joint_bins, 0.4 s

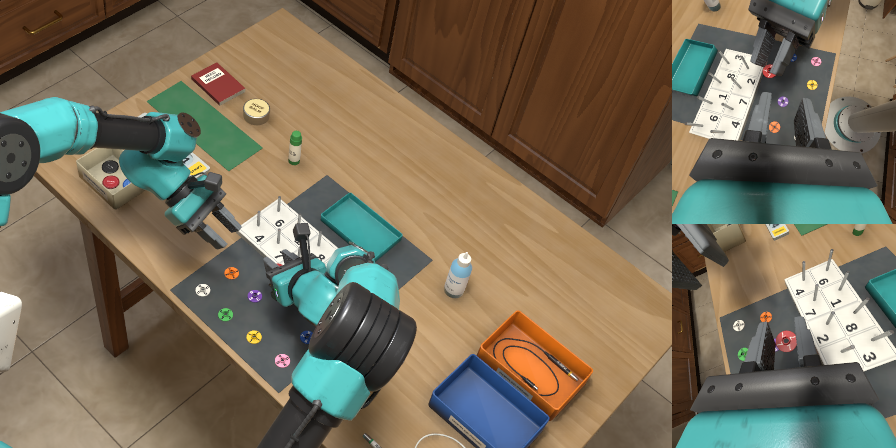R joints -6 43 101 88 29 43, 644 -17 111, 45 75 -49, 86 -51 0, 27. L joints -5 39 93 46 55 54, 619 84 161, 0 -83 -56, -98 11 -17, 31. Camera -246 -461 1549, 57 22 -79, 47 -88 10

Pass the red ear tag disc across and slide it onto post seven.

116 131 105 61 156 181 68 114 153 99 73 139 173 85
